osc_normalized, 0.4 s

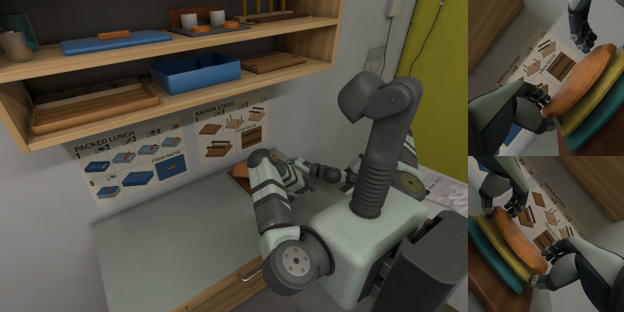R 516 -218 83, 66 12 -75, 73 17 67, 42, tips 12 12 105, 18 67 105, 3 67 105, -11 67 102. L 539 -82 81, 66 -10 -75, -74 13 -66, 37, tips 13 -16 104, 18 -66 105, 3 -66 106, -10 -63 102. Base. Camera -160 466 800, 72 -42 -55, -53 -84 -6

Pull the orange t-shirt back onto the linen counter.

[-0.033, 0.004, 0.013, 0.004, 0.157, -0.001, -0.06, 0.000, 0.000, 0.000, 0.000, 0.000, 0.000, 0.000, 0.000, 0.000, 0.000, 0.000, 0.000, -0.025, 0.012, 0.010, 0.009, 0.200, -0.017, -0.12, 0.000, 0.007, 0.001, 0.000, 0.000, 0.000, 0.000, 0.000, 0.000, 0.000, -0.013, 0.000, 0.000, 0.000, 0.000]
